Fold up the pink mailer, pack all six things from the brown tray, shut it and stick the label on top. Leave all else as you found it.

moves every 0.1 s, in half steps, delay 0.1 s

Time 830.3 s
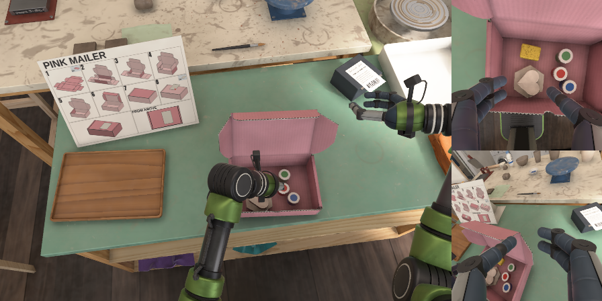C564 R572664360452560564586520547030t500477644i512524646m488523646e589672259 L511712325501595530600499503055t500537645i512464647m488464647e472680227

R486554500454508470500 L394418526541510495500t500487497i500510498m500510498
R486554500456508470500 L391418528541510495500t500498500i500502500m500502500
R486552498457508472500 L395420531539508497500t500486496i500512497m500512497
R486542498463508475500 L413426547537506497500t500502501i500500501m500500501
R490532497472506482500 L437438562531506498500
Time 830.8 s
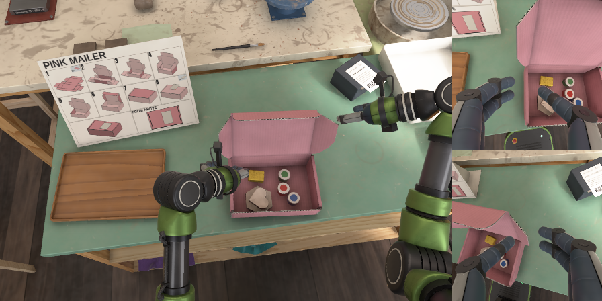C564 R570677360472587541593514535036t500473645i512526647m488526646e586668267 L489693332507581558600495495032t500524644i512475646m488475646e466682220

R494516499483504490500 L472458571520504499500
R498508498 L500480564t500503501
R500500498498500498500 L511492542
hold
L502498500
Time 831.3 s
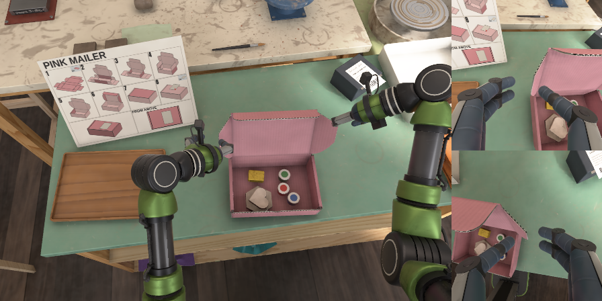C564 R569682360480594529595510531036t500473645i512526647m488526646e584666270 L482685346510572569599495491035t500527645i512474647m488474647e464679230

hold
hold
hold
hold
L500500500
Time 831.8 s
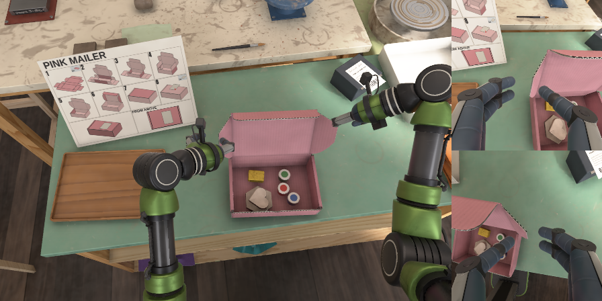C564 R569682359480594529595510531036t500473645i512526647m488526646e584666270 L482684346510572569599495491035t500527645i512474647m488474647e464679230

R498500498
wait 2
R498498498
hold
L498498500 B500498501
R498498498 B499497502
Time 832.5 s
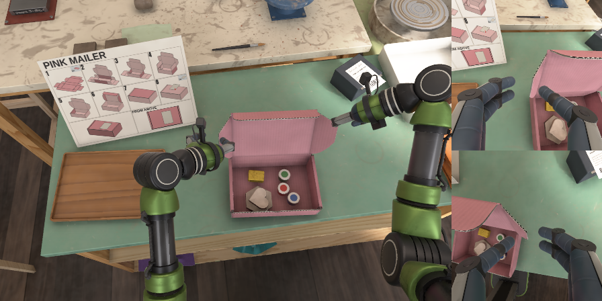C564 R569682360480594529595510531036t500473645i512526647m488526646e584666270 L483685347510572569599495491035t500527645i512474647m488474647e464679230

R498498498500502500500 L498498500500502500500 B499496502
R497498495 L496498499 B499496502
B499495503
R495498495500502500500 L494500501500502500500 B499494504
R495498495 L494500501 B499493505
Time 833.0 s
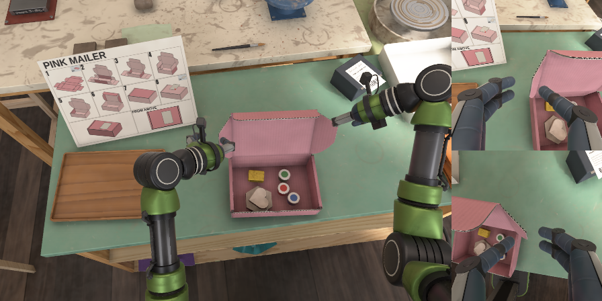C564 R569682360480594529595510531036t500473645i512526647m488526646e585666270 L483684347510572569599495491035t500527645i512474647m488474647e465679230

R495498495500502500500 L493500503500502500500 B498493505
R495498495500502500500 L493498503500502500500 B498492505
R493498495 L491498503 B498491505
R493498495500504500500 L491498503502504500500 B498490506
R493500495 L491498505 B498489507
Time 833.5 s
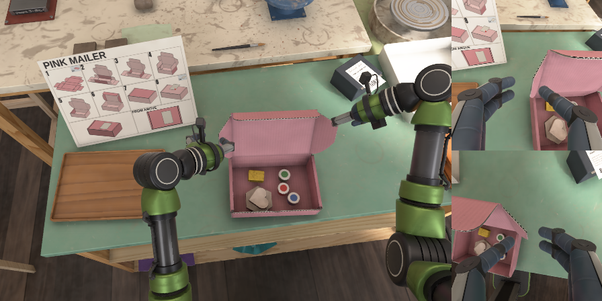C564 R569682360480594529594510531036t500473645i512526647m488526646e587667271 L482685347510572569600495492035t500527645i512474647m488474647e468679230

R493498495500504500500 L491498505500504500500 B498489507
R493500495500504500500 L491498505 B498489507
R491498494 L489498506500504500500 B497488507
R489498492502504500500 L489498506500504500500 B497487508
R491496492502504500500 L489498506500504500500 B497486509
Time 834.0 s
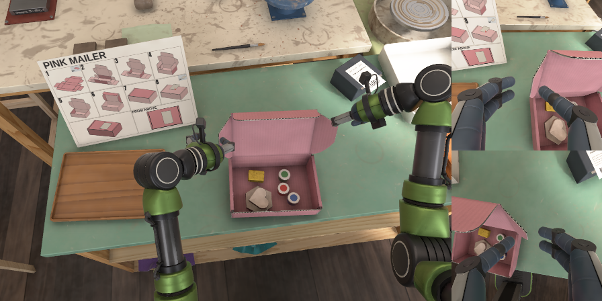C564 R569682360480594529594510531036t500473645i512526647m488526646e590668271 L483685347510572569600495491035t500527645i512474647m488474647e472678230

R491498492500504500500 L489498506500504500500 B497486509
R491500494500504500500 L489498506500504500500 B497485509
R489500494500504500500 L488498508500506500500 B497485509
R487498493500504500500 L486500507 B497485509
R487498493500506500500 L486500507500504500500 B497485510
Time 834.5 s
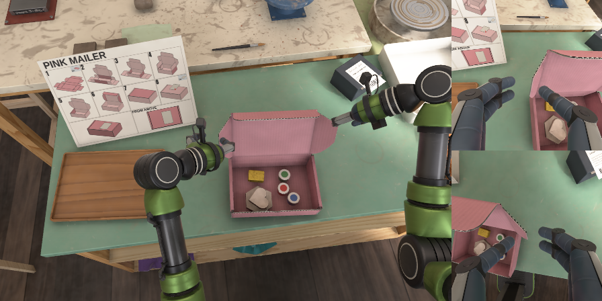C564 R569682360480594529594510531036t500473645i512526647m488526646e595669271 L483685347510572569599495491035t500527645i512474647m488474647e477677231

R487498493 L486498507500504500500 B497484510
R489498493500506500500 L486498507500506500500 B497483510
R491498494 L487498509 B496483510
R489498493500506500500 L487498509500506500500 B496483511
R487498493 L487498509 B497483510
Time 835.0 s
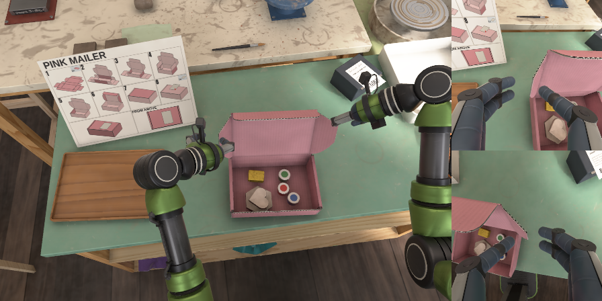C564 R569682360481594529595510531036t500473645i512526647m488526646e599670271 L483685347510572569599495491035t500527645i512474647m488474647e483675232

R488498492502506501500 L486498507502506501500 B497483510
R488500492 L485500508 B496483511
R488500492500506500500 L485498508500506500500 B496483511
R488496492 L485496508 B497483510
R490496493500506500500 L485498508500506500500 B497483510
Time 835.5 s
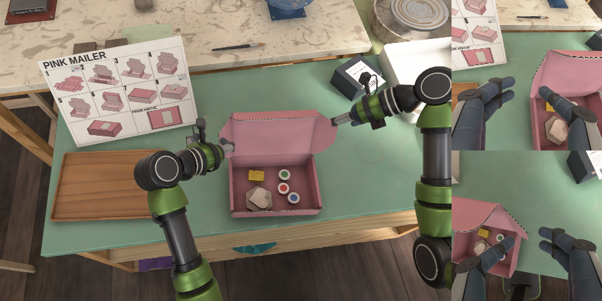C564 R569682360480594529594510531036t500473645i512526647m488526646e604671272 L483685347510572569600495491035t500527645i512474647m488474647e488673232

R489498494 L487500508 B497483511
R490500493500506500500 L487498508500506500500 B496484511
R488498492 L487498508 B496484510
R488498492500506500500 L485498506500506500500 B497484510
R488498492 L487498506 B497484510
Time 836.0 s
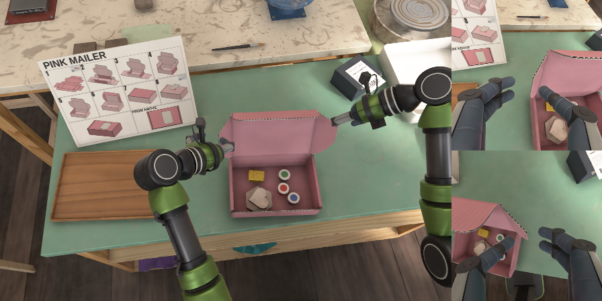C564 R569682360481594529594510531036t500473645i512526647m488526646e610672274 L483685347510572569599495491035t500527645i512474647m488474647e494671234

R489500494500504500500 L487498508500504500500 B497484510
R489500494500504500500 L488500509500504500500 B497485509
R491498495500506500500 L488498508500504500500 B497485509
R490498492 L489498506500504500500 B497486509
R490498492502504501500 L489498506500504500500 B497486509
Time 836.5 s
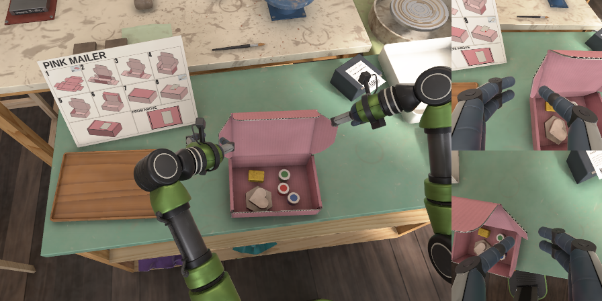C564 R569682360481594529595510531036t500473645i512526647m488526646e614672275 L482685347510572569600495492035t500527645i512474647m488474647e498668236

R492498493502504501500 L490498504500504500500 B497487508
R491498494500504500500 L489498506500504500500 B497487508
R492498494500504500500 L490498504502504501500 B498488508
R492498494 L491498505500504500500 B498488507
R492498494500504500500 L491498505500504500500 B498489506
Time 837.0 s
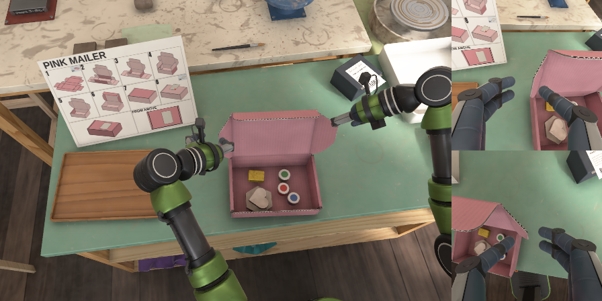C564 R568682360481594529594510531036t500473645i512526647m488526646e618673276 L482685347510572569599495491035t500527645i512474647m488474647e502666237

R493498495 L491498505 B498490506
R495498496 L492498503500502500500 B498491506
R495498496500502500500 L493498501500502500500 B498491506
R494498495 L493498501 B498492505
R495500496500504500500 L495498502502502501500 B498492504
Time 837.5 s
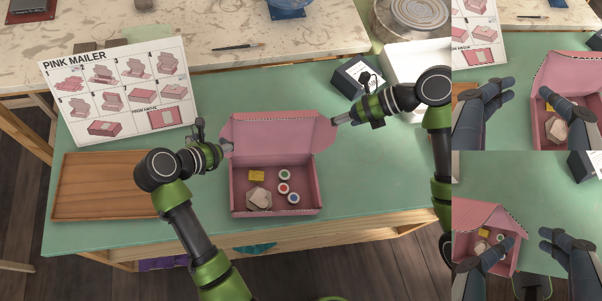C564 R568682360481594529594510531036t500473645i512526647m488526646e620673277 L482685347510572569599495491035t500527645i512474647m488474647e504664238

R495500496 L497498503502502501500 B499493504
L497498503500502500500 B499494504
R497498496 L496498503500502500500 B499496503
L496498500500502500500 B499496502
R498498495 B499497502
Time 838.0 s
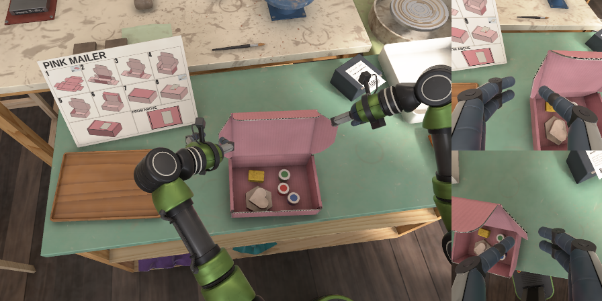C564 R569682360481594529595510531036t500473645i512526647m488526646e622673278 L482685347510572569599495491035t500527645i512474647m488474647e505663238

R498498495502502501500 L499498497 B499498502
L501498498
R499498497
R500498500500500500500
hold
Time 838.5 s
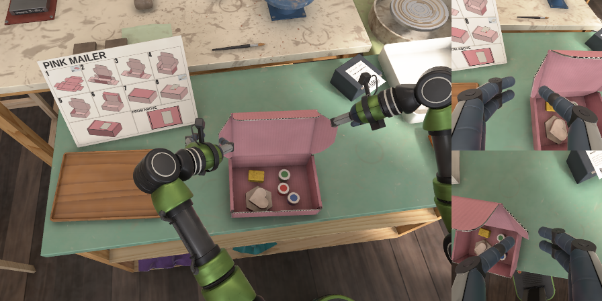C564 R568682359481593530595510531036t500473645i512526647m488526646e623673277 L482685347510571569599495491035t500527645i512474647m488474647e506663238

hold
hold
hold
hold
R501496498e497504507 L501496498e497504505
Re495512511 Le497512507
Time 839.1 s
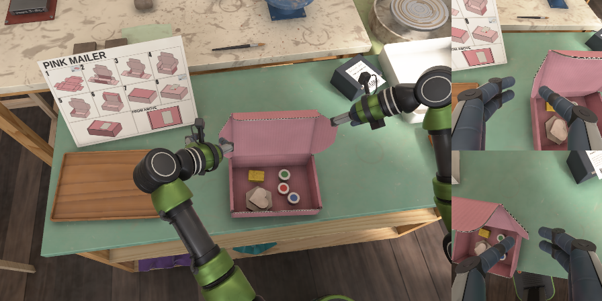C564 R568682360481594530595510531036t500473645i512526647m488526646e623673278 L482685347510571569599495491035t500527645i512474647m488474647e506663238

Re494520517 Le494522508
Re493526519 Le493528510
Re491530523 Le493532510
Re491530523 Le492534512
Re491530523 Le492532512
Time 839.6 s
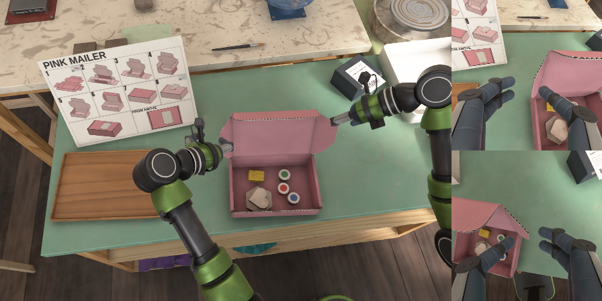C564 R568682360480594530595510531036t500473645i512526647m488526646e622678280 L482684347510571569599495491035t500527645i512474647m488474647e505668240

R501498498e492526521 L502498496e493528510
R501500498e494520517 Le493522510
Re495514511 L501500498
hold
hold
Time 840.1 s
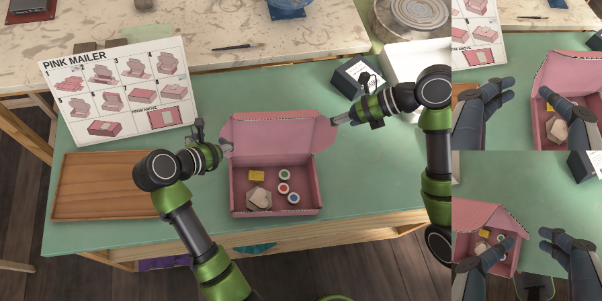C564 R568682360480594530595510531036t500473645i512526647m488526646e620684284 L482685347510571569599495491035t500527645i512474647m488474647e504674241

hold
R493516501499498502500 L511510510498500499500
R486534506496494503500 L523524522
R480548508495492502500 L529532532496500500500
R480548510496492503500t500504500i500496500m500496500 L531536533t500496500i500504500m500504500
R478548509496492503500i500495500 L531534533496500500500t500495500i500505500m500505500
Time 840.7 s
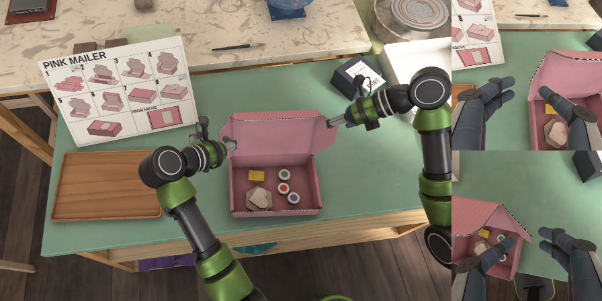C564 R565688361479594527593512534036t500473645i512526647m488526646e620684284 L485689351510573568599494491035t500527645i512474647m488474647e506674244

R479544508496494503500t500504500i500495500m500496500 L530532530496500500500i500505500m500505500
R484528501498496504500t500504500i500495500m500496500 L523520518t500495500i500505500m500505500
R489512495t500504500i500495500m500496500 L513508504t500495500i500505500m500505500
R491500487t500504500i500495500m500496500 L510500494504498502500i500505500m500505500
R491494482504500500500t500504500i500495500m500496500 L510496489t500495500i500505500m500505500
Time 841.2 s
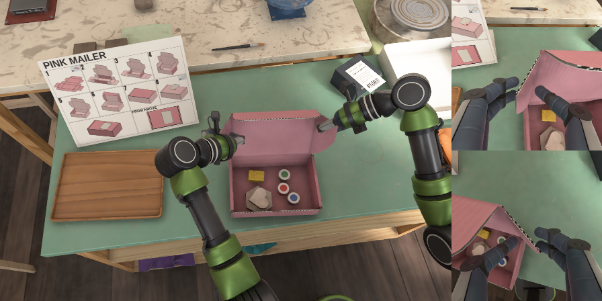C564 R561695362476594524592514537023t500479645i512519647m488520646e620685283 L490694356510574566599494491020t500519645i512482647m488481647e508673245

R490492480t500504500i500495500m500501500 L512496488504500500500t500496500i500505500m500505500
R487492481504500500500t500504500i500495500m500501500 L514496489504500500500t500496500i500505500m500501500
R484494481504500500500t500504500i500495500 L516498490504500500500t500495500i500505500
R483496481506502501500t500504501i500495500 L517498488506500501500i500505500
R483496470515514496500t500504501i500499500 L515500478514494502500t500495500i500501499
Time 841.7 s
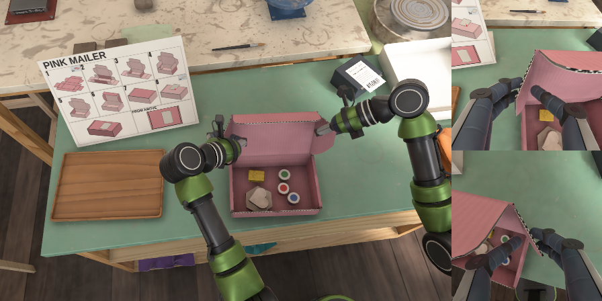C564 R559694359476593527592513537016t500485645i512513647m488522647e619686281 L492694354509572569600495492011t500514645i512487647m488484647e510676243

R483498456526528492500t500505500i500499499 L515502465523486507500t500495500i500500499
R483502448534538490500t500506500 L515504454530478508500t500495500i500500499
R483504443537542491500t500506500 L514506451532476507500t500498500m500501500
R484508446538544496500t500501499i500496498m500498499 L514510453533476505500t500498499i500505499m500504499
R484512450537544498500t500504497i500493497m500494498 L513512455534478503500t500494496i500509497m500508497
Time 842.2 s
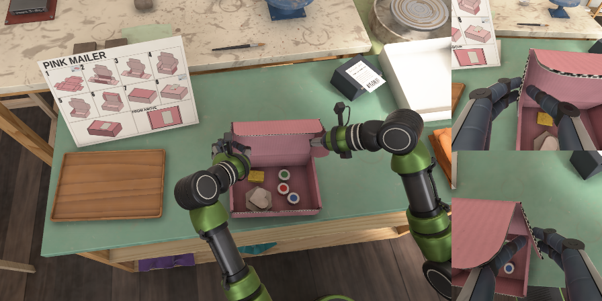C564 R555694350490586550599502516008t500493646i512515647m488522647e620693262 L496694346496558581600500504005t500507645i512486647m488484647e520689225

R487516454537538502500t500508495i500489496m500490497 L514516458535482501500t500489493i500513495m500512495
R490518455539530503500t500512493i500487495m500488496 L511520459533486500500t500490494i500512495
R495520455538518505500t500509495i500489496 L508524460533490500500i500513495m500509497
R498522457539508503500i500490496m500491497 L506526459533496500500
R501526461537502502500 L506530461533500500500
